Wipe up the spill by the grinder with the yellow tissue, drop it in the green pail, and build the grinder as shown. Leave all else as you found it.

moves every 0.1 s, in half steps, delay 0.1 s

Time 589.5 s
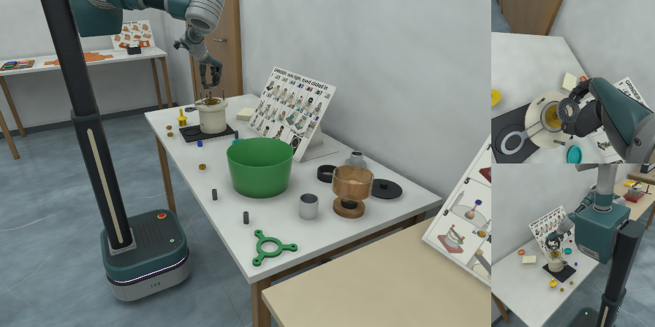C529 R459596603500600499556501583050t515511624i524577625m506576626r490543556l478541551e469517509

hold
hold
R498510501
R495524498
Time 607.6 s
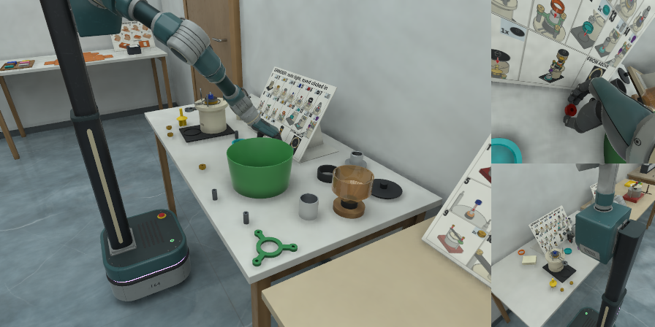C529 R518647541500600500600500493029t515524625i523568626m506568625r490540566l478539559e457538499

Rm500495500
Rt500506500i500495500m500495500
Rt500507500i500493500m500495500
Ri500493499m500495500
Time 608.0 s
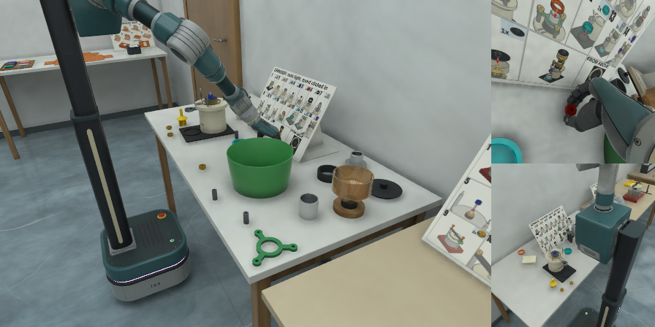C529 R518647541500600500600500493021t515527625i524563626m506563626r490540566l478539559e457538499

Rt500502499i500493499m500500499
Rt500507498i500497499m500497499
Rt501513496i499496498m500495497r500500498l501500498
Rt502519495i499494498m500493497r500500497
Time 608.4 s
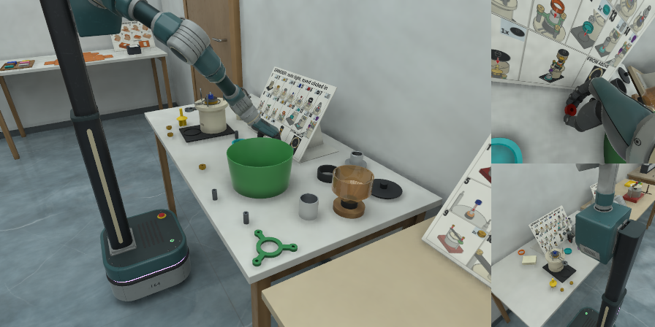C529 R518647541500600500600500493019t515526625i524560626m506562625r490540566l478539559e457538499

Rr500500497l501501497
Rr500500497
Rr500500497l501500498
Rr500500497l500500498
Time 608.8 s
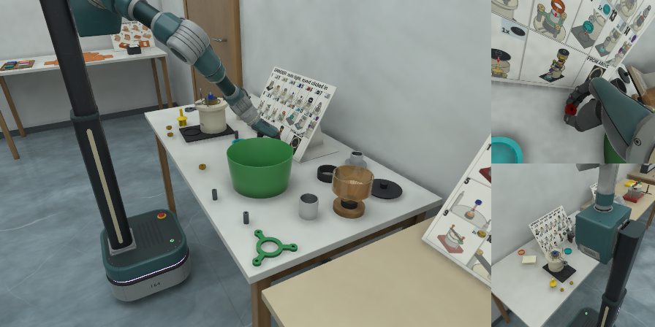C529 R518647541500600500600500493018t515528625i524560625m506562625r490540562l479540556e457538499

hold
Rr500500497l500500498
hold
Rm500494498r500501497l500501498
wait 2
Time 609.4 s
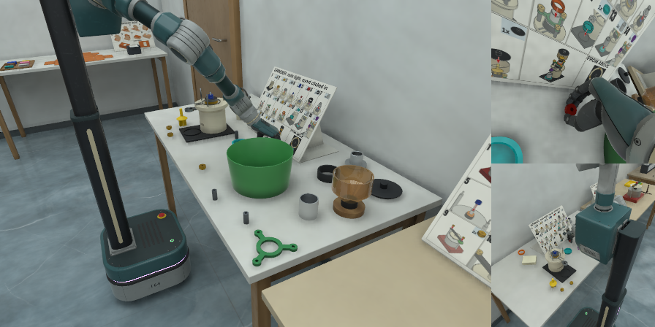C529 R518647541500600500600500493018t515528625i524560625m506562625r490540558l479540552e457538499

R496486500r500501499l500501499
R496462500
R496428502i498492497r499501499l500501499e505452466
R492406506e505440462
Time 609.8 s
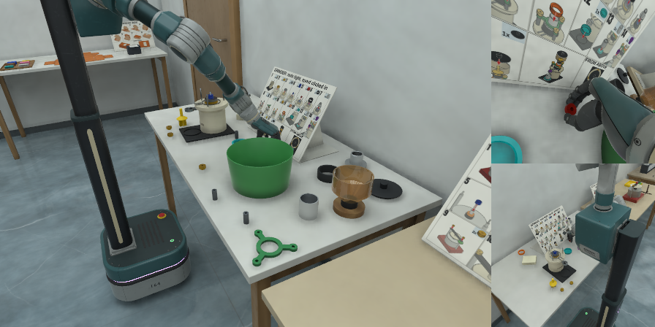C529 R518642541500600500600500493017t515529625i525560626m506562625r490542556l478542551e457533494

R486394512
R480398519
R478414522501496502500
R476434523501486502500
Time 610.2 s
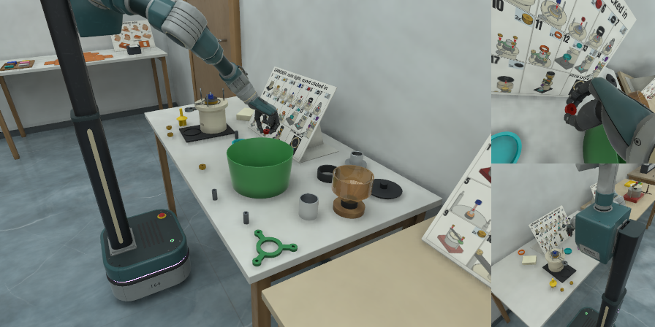C529 R515621543501600500600499493017t515529625i524560626m506562625r490542556l478542551e456522486

R476450523501468502500
R476460523501448502500
R476466523501438502500e488468477
R474468524500438500500e490468480
